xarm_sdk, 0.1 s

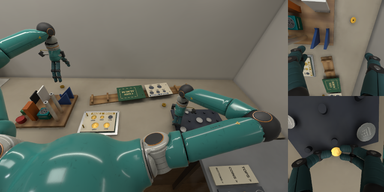R 366 -412 11, -1 1 -100, -96 26 1, 17, tips 0 -18 129, 12 17 130, -12 16 131. L 607 261 189, 0 0 -100, 100 0 0, 126, tips 0 83 140, 12 -82 142, -12 -82 142. Base. Camera -91 -154 651, 72 -9 -68, -6 -100 6
right.set_servo_cartesian([365.8, -412.4, 11.0, 179.2, 0.1, -105.3])
right.set_gripper_position(117)
right.move_thumb(0.0, -18.2, 128.9)
right.move_index(11.5, 16.5, 130.5)
right.move_middle(-11.5, 16.0, 130.8)
left.set_servo_cartesian([607.4, 261.5, 188.7, -179.8, 0.0, 89.8])
left.set_gripper_position(850)
left.move_thumb(0.0, 83.0, 140.3)
left.move_index(11.5, -82.3, 141.5)
left.move_middle(-11.5, -81.7, 141.8)
base.move(0.0, 0.0, 0.0)

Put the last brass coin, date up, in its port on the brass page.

right.set_servo_cartesian([365.7, -412.5, 15.0, 178.9, -0.3, -104.8])
right.set_gripper_position(16)
right.move_thumb(0.0, -15.1, 127.5)
right.move_index(11.5, 11.5, 128.5)
right.move_middle(-11.5, 13.2, 129.1)
left.set_servo_cartesian([607.3, 261.5, 188.7, -179.8, 0.0, 89.8])
left.set_gripper_position(848)
left.move_thumb(0.0, 83.0, 140.4)
left.move_index(11.5, -82.4, 141.6)
left.move_middle(-11.5, -81.3, 142.1)
base.move(-0.2, -0.1, 0.0)
